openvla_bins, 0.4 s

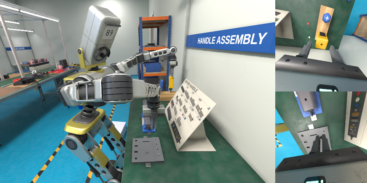R 86 191 703, 4 94 35, 100 -4 -1, 8. L 306 -156 1163, 4 94 34, 12 -35 93, 60. Base. Camera 524, -4 -94 -35

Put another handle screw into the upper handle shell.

118 104 194 128 128 128 17 128 128 128 128 128 128 139 128 128 128
